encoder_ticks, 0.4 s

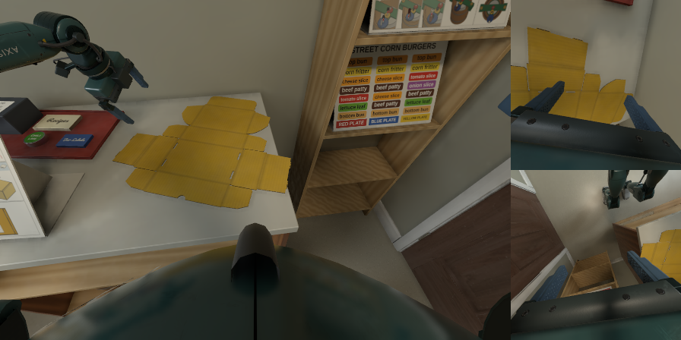R joints 9 125 20 116 -45 97 -147, 297 -330 352, 0 0 -100, 0 100 0, 110. L joints 101 49 -106 71 -83 62 -81, 632 336 145, 38 -11 -92, 90 -19 39, 110. Torso joints 409. Base. Head 0 50. Camera 106 0 472, 64 0 -77, 0 -100 0
2148,3474,2274,3370,1532,3152,373,110,3193,2600,844,2856,1104,2752,1129,110,409,0,0,2048,2048,2618

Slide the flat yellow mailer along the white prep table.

2148,3474,2274,3370,1532,3153,373,110,3195,2602,840,2856,1098,2757,1127,110,409,0,0,2048,2047,2617
